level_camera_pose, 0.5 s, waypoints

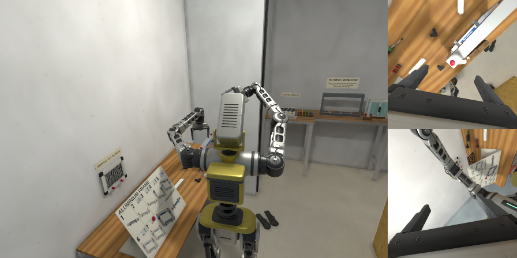R 188 428 1425, -91 34 -22, 41 82 -41, 110. L 2 752 1616, 0 100 1, 99 0 15, 110. Base. Camera 1061, -2 39 92, 100 6 0
R547607606409534478541582459110 L501688654500600501599500515110 B500500500

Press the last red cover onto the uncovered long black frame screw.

done
